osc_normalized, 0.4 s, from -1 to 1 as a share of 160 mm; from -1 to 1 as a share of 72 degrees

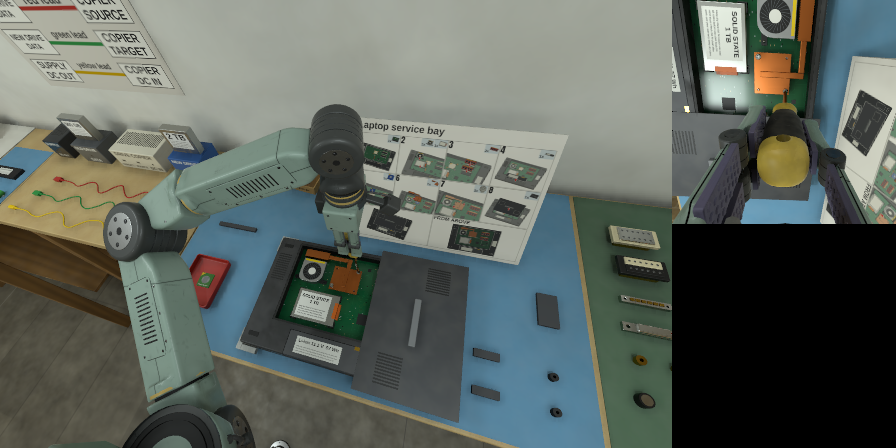R 617 -115 1057, 1 0 -100, 100 6 1, 31. Base. Camera 342 -226 1562, 50 25 -83, 28 -95 -12

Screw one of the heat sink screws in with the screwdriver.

[0.002, 0.002, 0.037, 0.001, 0.000, 0.024, 0.99, 0.000, 0.000, 0.000]
